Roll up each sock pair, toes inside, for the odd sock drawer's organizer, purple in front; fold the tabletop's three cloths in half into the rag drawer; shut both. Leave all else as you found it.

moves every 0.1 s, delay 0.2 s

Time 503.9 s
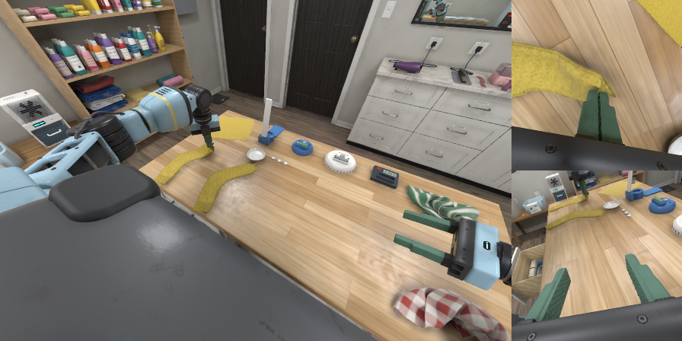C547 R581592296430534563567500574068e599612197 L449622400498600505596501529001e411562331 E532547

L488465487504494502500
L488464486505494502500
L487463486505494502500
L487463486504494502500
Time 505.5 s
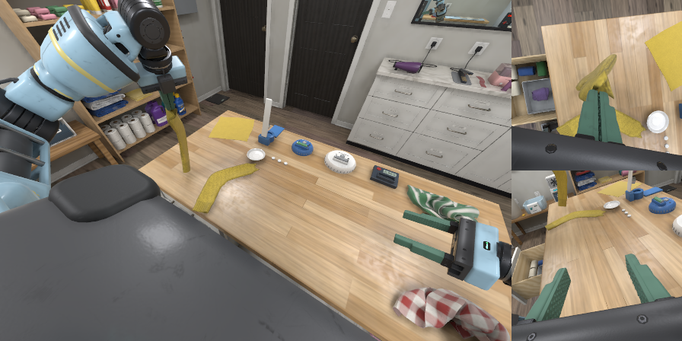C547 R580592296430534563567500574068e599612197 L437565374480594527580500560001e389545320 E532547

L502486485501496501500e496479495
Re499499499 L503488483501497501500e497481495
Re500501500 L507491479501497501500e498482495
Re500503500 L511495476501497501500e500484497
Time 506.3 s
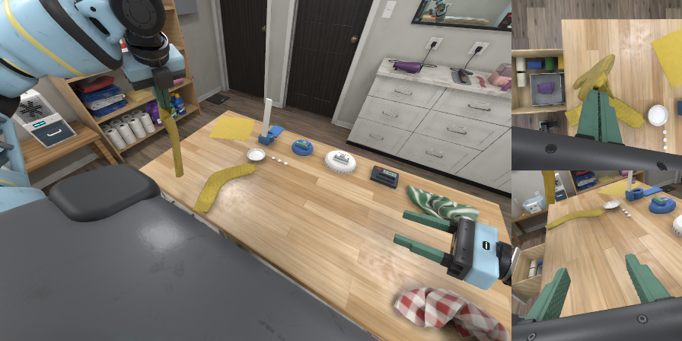C547 R581592296430534563567500574068e598612197 L443555356473592529573500568001e387527316 E532547

L513498474500497501500e506486501
L513498474500497501500e506486501
L513498473500497500500e508486501
L513497474501497500500
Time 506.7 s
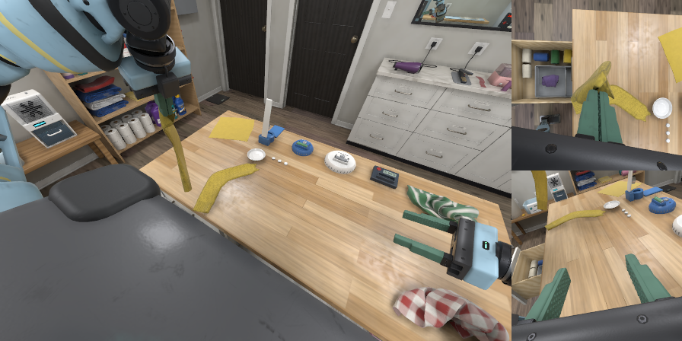C547 R581593296430534563567500574068e598612197 L448555346471591528570500571001e389522316 E532547

L512497475501497501500
L510497478500497501500
L508498484
L505499490500499500500
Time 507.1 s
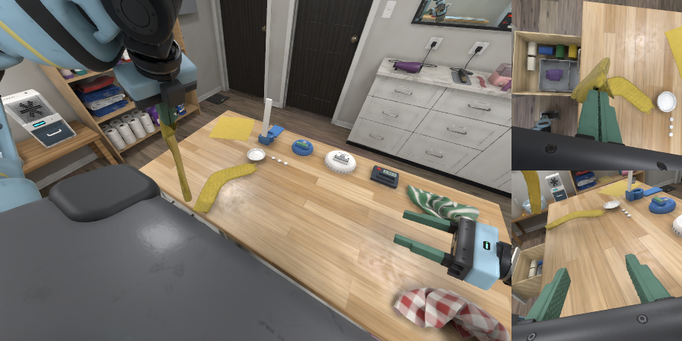C547 R581592296430534563567500574068e598612197 L454553334468591528566500575001e394515318 E532547

L502500495
hold
hold
hold
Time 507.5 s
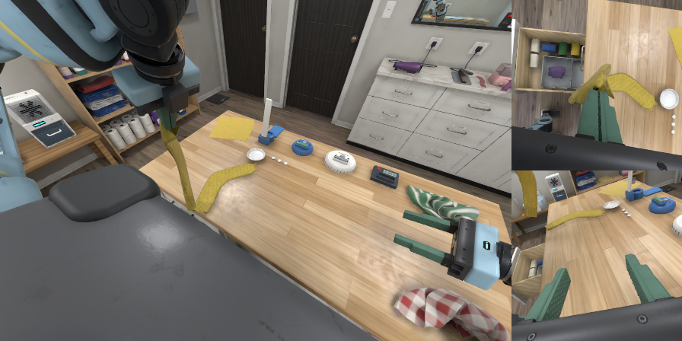C547 R581592296430534563567500574068e599612197 L455553331468591528566500575001e396513318 E532547

hold
hold
hold
hold
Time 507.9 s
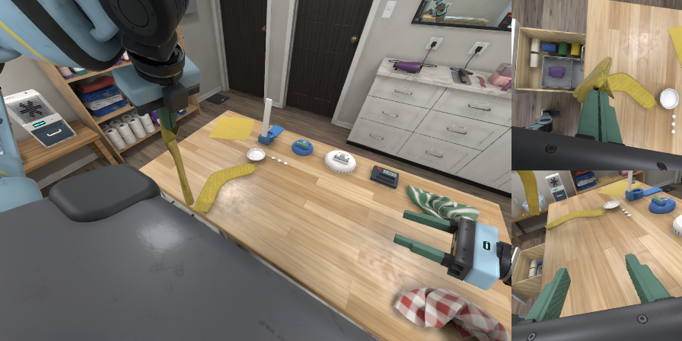C547 R581592296430534563567500574068e598612197 L455553331468591528566500575001e396513318 E532547

hold
hold
hold
hold
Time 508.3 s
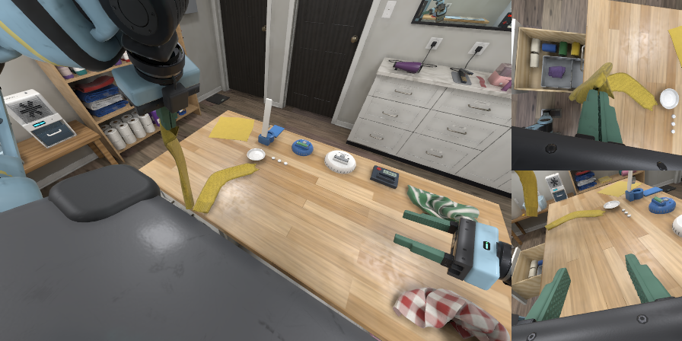C547 R581592296430534563567500574068e598612197 L455553331468591528566500575001e396513318 E532547

hold
hold
hold
hold
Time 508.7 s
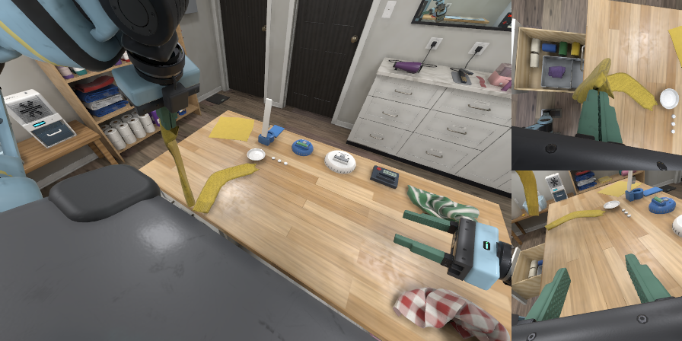C547 R581592296430534563567500574068e598612197 L455553331468591528566500575001e396513318 E532547

hold
hold
hold
hold
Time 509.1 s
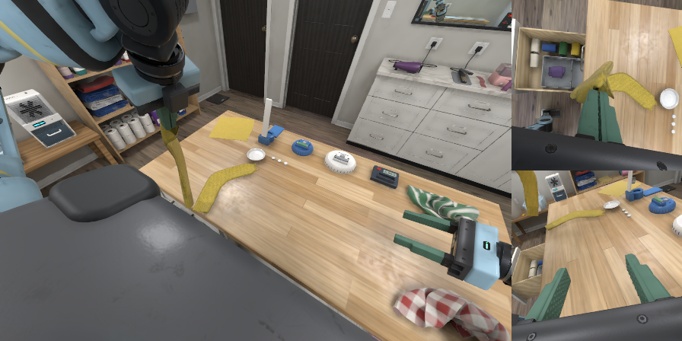C547 R581592296430534563567500574068e598612197 L455553331468591528566500575001e396513318 E532547

hold
hold
hold
hold
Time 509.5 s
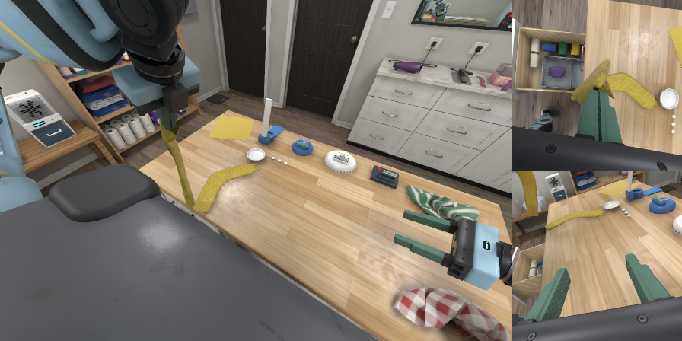C547 R581592296430534563567500574068e598612197 L455553331468591528566500575001e396513318 E532547

hold
hold
hold
hold
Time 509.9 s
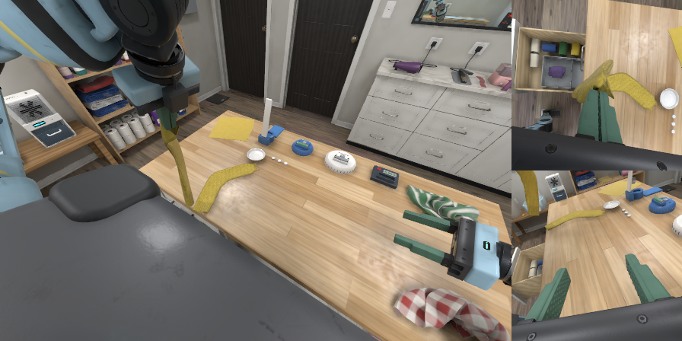C547 R581592296430534563567500574068e598612197 L455553331468591528566500575001e396513318 E532547

hold
hold
hold
hold
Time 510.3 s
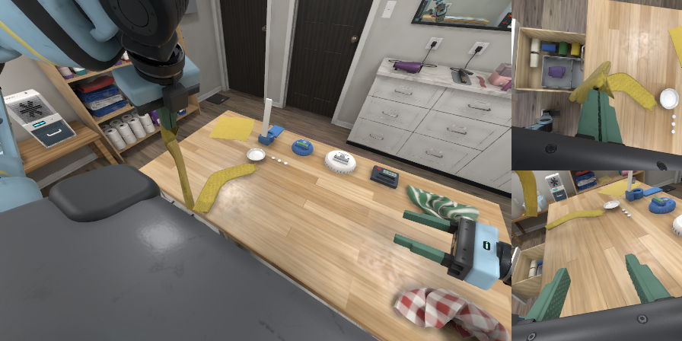C547 R581592296430534563567500574068e598612197 L455553331468591528566500575001e396513318 E532547

hold
hold
hold
hold
